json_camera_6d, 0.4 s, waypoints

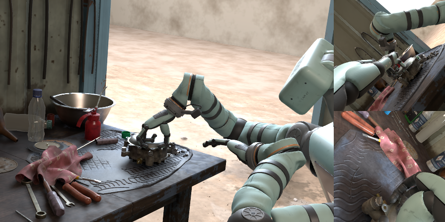R -39 106 1534, -8 97 24, -98 -3 -21, 14, tips 14 21 90, 14 59 91, 5 36 62. L 135 137 1352, -46 64 62, 48 76 -43, 19, tips 58 -74 73, 26 -102 96, 4 -110 101. Camera 545, 9 -96 -25
{"right": {"position": [-0.039, 0.106, 1.534], "rotation": [0.193, 0.255, -0.947, -0.978, -0.031, -0.207], "gripper": 0.014, "thumb": [0.014, 0.021, 0.090], "index": [0.014, 0.059, 0.091], "middle": [0.005, 0.036, 0.062]}, "left": {"position": [0.135, 0.137, 1.352], "rotation": [0.749, -0.094, 0.655, 0.477, 0.764, -0.435], "gripper": 0.019, "thumb": [0.058, -0.074, 0.073], "index": [0.026, -0.102, 0.096], "middle": [0.004, -0.110, 0.101]}}

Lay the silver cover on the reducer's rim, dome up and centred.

{"right": {"position": [0.024, 0.027, 1.510], "rotation": [0.193, 0.255, -0.947, -0.978, -0.032, -0.207], "gripper": 0.015, "thumb": [0.014, 0.021, 0.090], "index": [0.014, 0.058, 0.091], "middle": [0.005, 0.037, 0.062]}, "left": {"position": [0.135, 0.137, 1.352], "rotation": [0.749, -0.095, 0.655, 0.477, 0.764, -0.435], "gripper": 0.019, "thumb": [0.058, -0.074, 0.073], "index": [0.026, -0.102, 0.097], "middle": [0.004, -0.109, 0.102]}}
